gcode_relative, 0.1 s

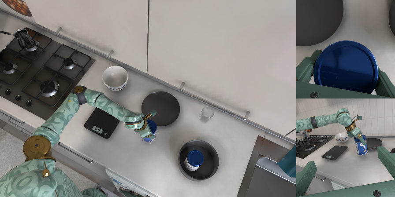R 388 -145 314, 18 98 -11, 98 -18 1, 110. L 553 274 134, 41 3 -91, 7 -100 0, 83. Camera 380 -177 1411, 15 43 -89, 96 -30 2

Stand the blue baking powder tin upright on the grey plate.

T2 G91 G1 X11.0 Y13.7 Z-1.0 A0.0 B0.0 C1.0 S73.1
